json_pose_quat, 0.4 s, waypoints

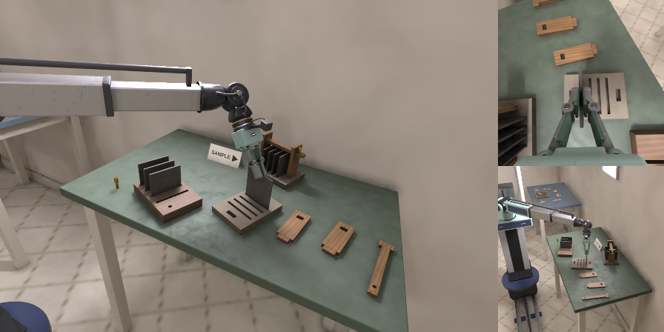R 754 567 965, 54 -21 -81, -37 -93 -1, 5. Base. Camera 970 -73 1370, -32 81 -50, 91 41 9
{"arm": {"position": [0.754, 0.567, 0.965], "rotation": [0.053, 0.935, -0.180, 0.300], "gripper": 0.005}, "base": [0.000, 0.000, 0.000]}

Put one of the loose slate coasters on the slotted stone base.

{"arm": {"position": [0.754, 0.567, 0.954], "rotation": [0.054, 0.936, -0.179, 0.299], "gripper": 0.000}}
